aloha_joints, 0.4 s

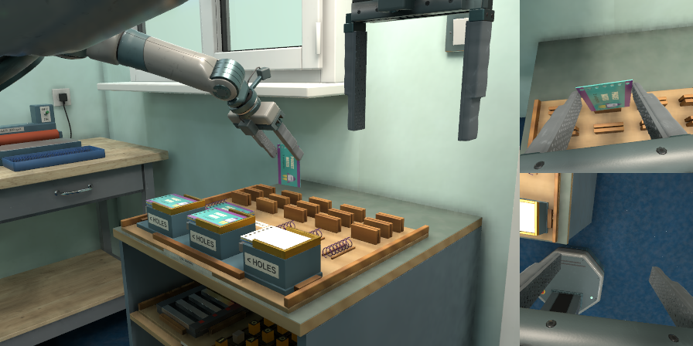R joints 120 46 -107 114 -69 87 -115, 529 -233 290, 0 0 -100, 0 -100 0, 128. L joints 99 38 -116 85 56 -44 72, 860 277 147, 69 -1 -72, 3 -100 3, 74. Torso joints 710. Base. Camera 42 -500 360, 67 71 -23, 72 -69 -3
[1.724, 0.656, -2.023, 1.483, 0.972, -0.775, 1.250, 0.57, 2.101, 0.798, -1.867, 1.995, -1.204, 1.511, -2.011, 1.00, 0.710, 0.000, 0.000, 0.000]

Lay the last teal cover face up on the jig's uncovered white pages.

[1.814, 0.692, -1.917, 1.643, 1.429, -1.039, 1.511, 0.56, 2.099, 0.798, -1.868, 1.994, -1.206, 1.510, -2.011, 1.00, 0.710, 0.000, 0.000, 0.000]
